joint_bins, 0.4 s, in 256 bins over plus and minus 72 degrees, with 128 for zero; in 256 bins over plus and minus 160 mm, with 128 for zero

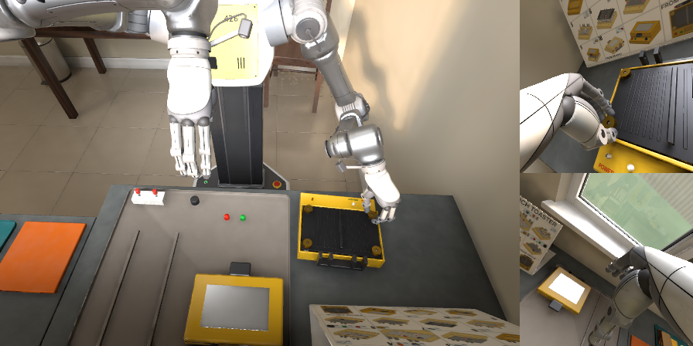R joints 106 40 -67 98 -104 94 -100, 562 37 442, 0 0 -100, 100 0 0, 104, tips 9 -10 133, 25 112 135, 7 113 135, -11 113 131. L joints -7 32 -3 129 3 -94 51, 454 453 66, 0 1 -100, -79 -62 0, 18, tips 15 -32 134, 25 -67 135, 6 -65 135, -10 -44 69. Torso joints 723. Base. Camera 949 150 836, -64 -3 -77, -4 100 0

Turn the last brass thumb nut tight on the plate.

128 128 128 128 128 128 128 255 128 128 128 128 128 128 128 128 128 128 128 128 116 161 136 124 196 174 62 7 128 128 128 128 128 128 128 128 128 128 128 126 128 128 128 128
